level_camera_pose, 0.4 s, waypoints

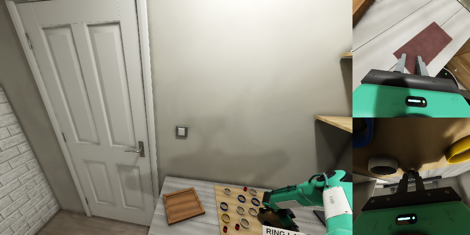R 657 812 437, 69 70 -19, 26 0 96, 20. L 2 826 269, 59 73 35, 50 0 -86, 30. Base. Camera 1603, 0 35 94, 100 0 0
R664703359569570481526500596020 L501707317559573535550500414030 B500500500

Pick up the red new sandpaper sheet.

R662694359569570481527500596000 L500709317558574534551500414030
